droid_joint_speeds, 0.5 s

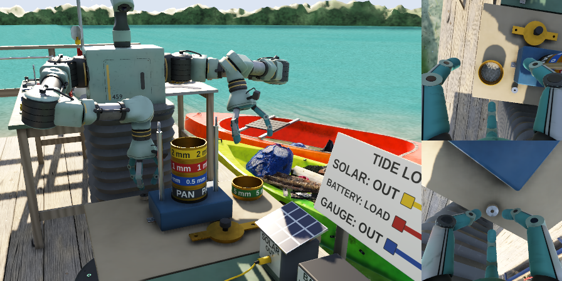R joints 84 16 -100 121 -132 100 -18, 352 -13 62, 0 0 -100, 6 -100 0, 44, tips 0 -30 147, 26 15 146, -26 15 146. L joints 84 66 -73 134 -145 114 -24, 445 310 205, 40 5 -92, 58 -79 20, 123, tips 0 69 146, 60 -34 147, -60 -35 147. Torso joints 358. Base. Camera 1502 -247 579, -88 36 -31, 38 93 0

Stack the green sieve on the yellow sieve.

[0.00, 0.00, 0.00, 0.00, 0.00, 0.00, 0.00, 0.69, 0.000, 0.000, 0.000, 0.000, 0.000, 0.000, 0.000, 0.000, 0.000, -0.42, -0.03, -0.13, -0.07, -0.28, -0.34, 0.23, 0.14, 0.000, 0.000, 0.000, 0.000, 0.000, 0.000, 0.000, 0.000, 0.000, 0.000, 0.000, 0.000, 0.000]
